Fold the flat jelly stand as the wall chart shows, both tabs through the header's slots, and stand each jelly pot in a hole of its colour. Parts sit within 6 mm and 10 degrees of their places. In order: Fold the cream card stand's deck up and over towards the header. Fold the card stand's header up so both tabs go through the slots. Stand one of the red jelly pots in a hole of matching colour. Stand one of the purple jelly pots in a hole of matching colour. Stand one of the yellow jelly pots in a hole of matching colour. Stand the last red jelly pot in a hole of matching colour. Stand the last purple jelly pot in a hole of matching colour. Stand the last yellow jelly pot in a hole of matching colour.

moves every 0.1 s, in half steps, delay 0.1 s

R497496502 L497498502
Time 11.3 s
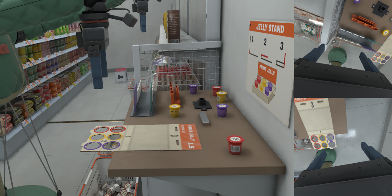C518 R471539410500600500507500400110e357512361 L494518569500600500507500400110e428478677

B499498501
B498493504
B497486508
B495479512
B493472515
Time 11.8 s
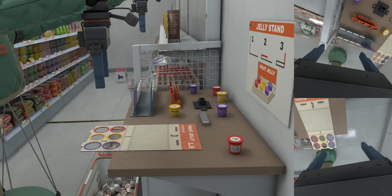C518 R472538409500600500508500400110e359512359 L493518569500600500508500400110e426478675

B492467518
B490462522
B489457525
B489454526
B488451527
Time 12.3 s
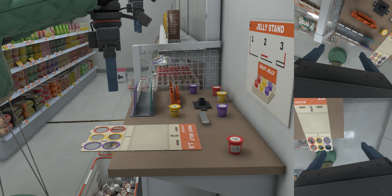C518 R480539402500600500516500401110e370512344 L487518563500600500516500401110e413478665

B488449528
B488449529
B488449529
B488451527
B488453526
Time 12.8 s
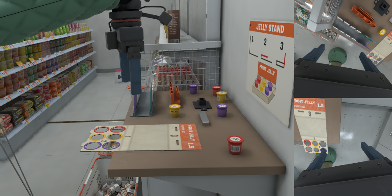C518 R492539393500600500528500404110e392512322 L481518554500600500528500404110e393478645

L497496502 B489458524
B491461522
B492467518
B493472516
B494478512
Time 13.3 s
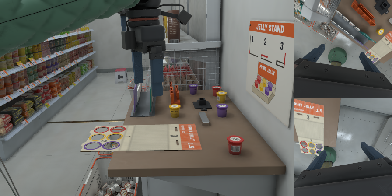C518 R500539389500600500535500406110e404512311 L477518549500600500535500406110e384478634

B496486508
B498493504
hold
hold
hold
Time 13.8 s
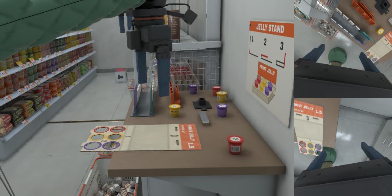C518 R502538388500600500537500407110e409512307 L476518547500600500537500407110e380478630

hold
R497498499500502500497 L495498496500500500496
R499502510498508501500 L490506485501502497500
R500508523497518502493 L485518469501504494488
R501514532493526504500 L476532447502506492500
